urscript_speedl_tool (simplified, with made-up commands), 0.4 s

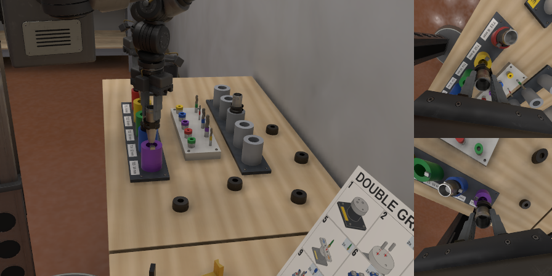R -120 554 1160, 0 100 0, 79 0 -61, 31. L -181 553 1456, 0 100 0, 80 0 59, 31. Base. Camera 738, 3 47 88, 100 -6 0

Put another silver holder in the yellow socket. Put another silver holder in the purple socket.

right: speedl(in_tool([0.001, 0.000, 0.114, 0.00, 0.00, 0.00]), a=5)
right: rq_move(254)
left: speedl(in_tool([0.001, -0.002, 0.114, 0.00, 0.00, 0.00]), a=5)
left: rq_move(255)
set_base([0.000, 0.000, 0.000])
